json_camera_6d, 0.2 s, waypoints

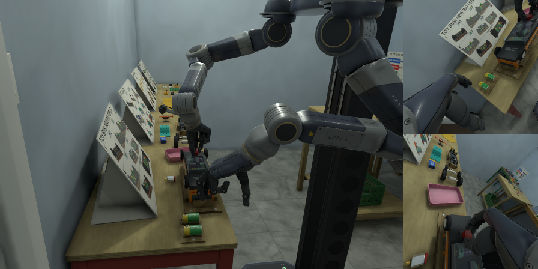R -25 60 1080, -2 94 33, 41 -29 86, 17, tips 15 31 124, 24 63 125, 6 63 124, -11 43 56, -22 42 51. L 57 154 698, -2 94 34, 96 12 -27, 90, tips 15 5 124, 23 -99 126, 6 -100 125, -10 -40 66, -21 -39 60. Base. Camera 530, 2 -94 -34
{"right": {"position": [-0.025, 0.060, 1.080], "rotation": [-0.910, -0.151, 0.385, 0.414, -0.292, 0.862], "gripper": 0.017, "thumb": [0.015, 0.031, 0.124], "index": [0.024, 0.063, 0.125], "middle": [0.006, 0.063, 0.124], "ring": [-0.011, 0.043, 0.056], "little": [-0.022, 0.042, 0.051]}, "left": {"position": [0.057, 0.154, 0.698], "rotation": [0.295, -0.318, 0.901, 0.955, 0.117, -0.271], "gripper": 0.090, "thumb": [0.015, 0.005, 0.124], "index": [0.023, -0.099, 0.126], "middle": [0.006, -0.100, 0.125], "ring": [-0.010, -0.040, 0.066], "little": [-0.021, -0.039, 0.060]}, "base": [0.000, 0.000, 0.000]}

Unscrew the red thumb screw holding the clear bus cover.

{"right": {"position": [-0.026, 0.057, 1.081], "rotation": [-0.862, -0.186, 0.472, 0.507, -0.279, 0.815], "gripper": 0.025, "thumb": [0.016, 0.027, 0.124], "index": [0.024, 0.068, 0.125], "middle": [0.006, 0.068, 0.124], "ring": [-0.011, 0.043, 0.055], "little": [-0.021, 0.041, 0.052]}, "left": {"position": [0.037, 0.130, 0.754], "rotation": [0.300, -0.316, 0.900, 0.954, 0.114, -0.278], "gripper": 0.090, "thumb": [0.015, 0.005, 0.124], "index": [0.024, -0.100, 0.125], "middle": [0.006, -0.100, 0.125], "ring": [-0.010, -0.040, 0.066], "little": [-0.021, -0.039, 0.060]}, "base": [0.000, 0.000, 0.000]}
